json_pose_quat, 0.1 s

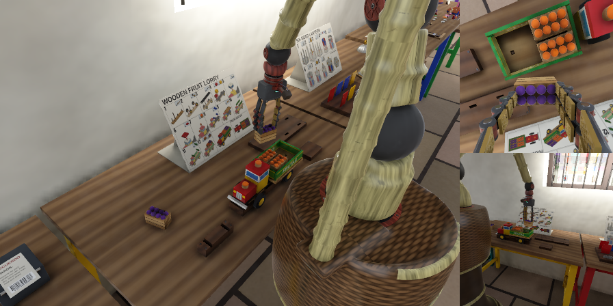R 533 -142 196, 2 0 -100, 2 100 0, 63. Base. Camera -237 570 871, 64 -46 -62, -55 -83 4
{"arm": {"position": [0.533, -0.142, 0.196], "rotation": [0.008, 0.010, 1.000, 0.000], "gripper": 0.063}, "base": [0.000, 0.000, 0.000]}

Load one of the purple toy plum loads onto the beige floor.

{"arm": {"position": [0.475, -0.168, 0.213], "rotation": [0.004, -0.098, 0.995, 0.000], "gripper": 0.055}}
